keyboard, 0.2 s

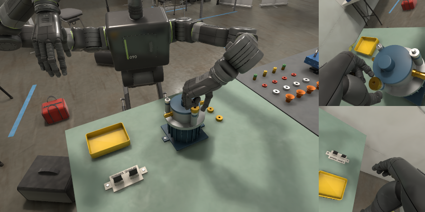R -299 287 559, 0 100 0, 17 0 -99, 96, tips 15 -12 123, 21 106 124, 4 106 125, -13 107 122, -28 104 102. L 93 436 500, 0 100 0, 98 0 -21, 20, tips 15 -22 125, 15 -71 126, 6 -43 74, -10 -40 66, -22 -39 60. Base. Camera 1417, -3 65 76, 100 5 0

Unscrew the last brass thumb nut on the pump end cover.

L> a1 f1 q1 x12 thumb 0 -10 0 index 0 9 0
